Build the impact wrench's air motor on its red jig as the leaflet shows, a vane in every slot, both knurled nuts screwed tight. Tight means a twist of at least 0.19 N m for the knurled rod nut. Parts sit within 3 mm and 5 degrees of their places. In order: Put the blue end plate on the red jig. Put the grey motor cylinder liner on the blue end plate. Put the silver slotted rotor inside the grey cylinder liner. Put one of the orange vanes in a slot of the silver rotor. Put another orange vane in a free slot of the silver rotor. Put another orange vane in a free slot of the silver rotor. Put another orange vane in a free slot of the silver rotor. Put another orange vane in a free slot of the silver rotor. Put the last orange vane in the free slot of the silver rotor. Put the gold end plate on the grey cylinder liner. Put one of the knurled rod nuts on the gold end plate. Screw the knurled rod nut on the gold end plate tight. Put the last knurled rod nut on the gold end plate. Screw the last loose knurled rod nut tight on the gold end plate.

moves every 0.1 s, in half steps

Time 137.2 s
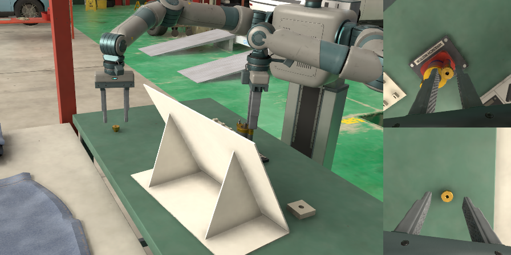C522 R439630572500600500403500477060e479541645 L550610527500600500499500400032e631557506

L502496500500404500500e498494500
L502498500500392500500
L502498502500388500500
L502500502500388500500
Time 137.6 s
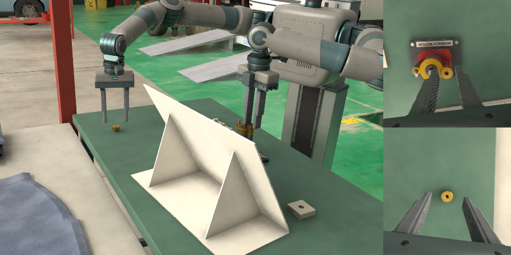C522 R439630572500600500403500477060e479541644 L550610527500600500561500421031e632556506

L500500502500390500500
L500500502500402500500
L500500502500420500500
L502500502500450500500
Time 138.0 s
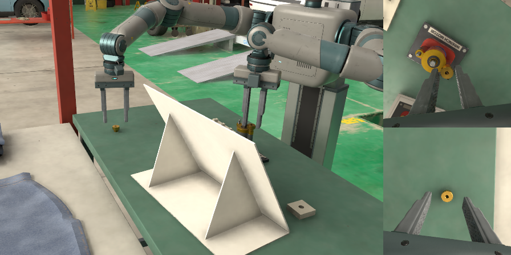C522 R439630572500600500403500477060e479541644 L550610527500600500594500465031e631557506

hold
L502498502
hold
L502498502500500500500
hold
L502498502500514500479
